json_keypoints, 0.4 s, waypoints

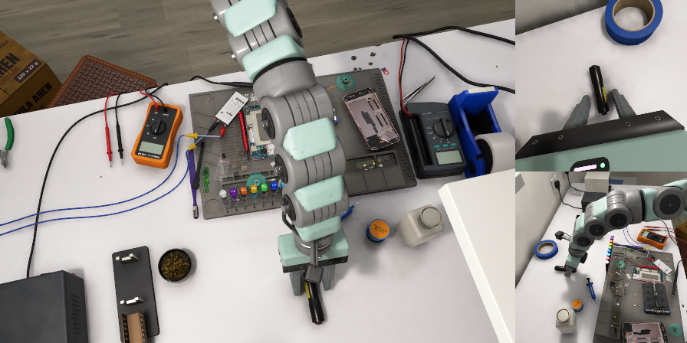R 777 39 14, 37 -3 -93, -7 -100 0, 46. Base. Camera 869 -82 864, -37 8 -93, 23 97 0
{"arm": {"points": [732.8, 42.8, 125.3, 779.2, 72.6, 13.7, 774.7, 6.4, 13.9]}, "base": [0.0, 0.0, 0.000]}

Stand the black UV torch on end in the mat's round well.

{"arm": {"points": [731.4, 42.2, 126.3, 777.4, 50.4, 15.2, 776.0, 28.3, 15.2]}, "base": [-0.2, 0.0, 0.000]}
